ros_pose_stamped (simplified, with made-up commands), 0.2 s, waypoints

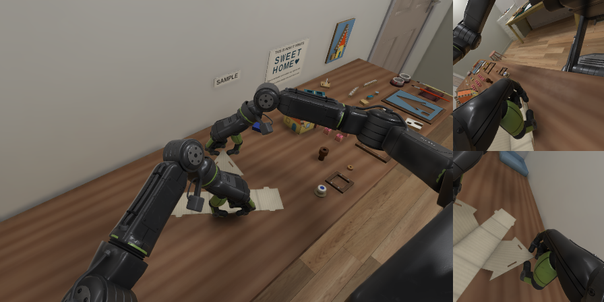R 589 -67 82, 2 2 -100, 47 88 2, 9, tips 17 30 106, 18 64 107, 6 44 69, -10 41 61, -21 39 56. L 399 34 82, -1 -1 -100, 47 88 -1, 9, tips 17 -30 106, 18 -64 108, 6 -44 69, -10 -41 61, -21 -40 55. Base. Camera 86 304 670, 59 -45 -67, -56 -82 6
right_pose: {position: {x: 0.5887, y: -0.0673, z: 0.0820}, orientation: {x: 0.240, y: 0.971, z: 0.010, w: 0.006}}
right_gripper: {position: 0.0095}
right_thumb: {thumb_x: 0.0170, thumb_y: 0.0297, thumb_z: 0.1064}
right_index: {index_x: 0.0183, index_y: 0.0644, index_z: 0.1069}
right_middle: {middle_x: 0.0064, middle_y: 0.0439, middle_z: 0.0688}
right_ring: {ring_x: -0.0097, ring_y: 0.0411, ring_z: 0.0611}
right_little: {little_x: -0.0213, little_y: 0.0392, little_z: 0.0557}
left_pose: {position: {x: 0.3989, y: 0.0341, z: 0.0818}, orientation: {x: -0.242, y: -0.970, z: 0.007, w: 0.003}}
left_gripper: {position: 0.0090}
left_thumb: {thumb_x: 0.0175, thumb_y: -0.0300, thumb_z: 0.1056}
left_index: {index_x: 0.0178, index_y: -0.0639, index_z: 0.1078}
left_middle: {middle_x: 0.0064, middle_y: -0.0440, middle_z: 0.0689}
left_ring: {ring_x: -0.0102, ring_y: -0.0409, ring_z: 0.0611}
left_little: {little_x: -0.0213, little_y: -0.0403, little_z: 0.0550}
base: {forward: 0.0000, left: 0.0000, turn_left: 0.000}

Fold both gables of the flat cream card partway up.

right_pose: {position: {x: 0.6033, y: -0.0655, z: 0.0649}, orientation: {x: 0.209, y: 0.978, z: 0.010, w: 0.006}}
right_gripper: {position: 0.0067}
right_thumb: {thumb_x: 0.0181, thumb_y: 0.0320, thumb_z: 0.1055}
right_index: {index_x: 0.0185, index_y: 0.0631, index_z: 0.1067}
right_middle: {middle_x: 0.0064, middle_y: 0.0439, middle_z: 0.0683}
right_ring: {ring_x: -0.0098, ring_y: 0.0408, ring_z: 0.0614}
right_little: {little_x: -0.0213, little_y: 0.0402, little_z: 0.0547}
left_pose: {position: {x: 0.3768, y: 0.0378, z: 0.0649}, orientation: {x: -0.212, y: -0.977, z: 0.008, w: 0.003}}
left_gripper: {position: 0.0066}
left_thumb: {thumb_x: 0.0177, thumb_y: -0.0316, thumb_z: 0.1054}
left_index: {index_x: 0.0181, index_y: -0.0619, index_z: 0.1069}
left_middle: {middle_x: 0.0064, middle_y: -0.0440, middle_z: 0.0684}
left_ring: {ring_x: -0.0104, ring_y: -0.0412, ring_z: 0.0610}
left_little: {little_x: -0.0209, little_y: -0.0403, little_z: 0.0549}
base: {forward: -0.0001, left: 0.0000, turn_left: 0.000}
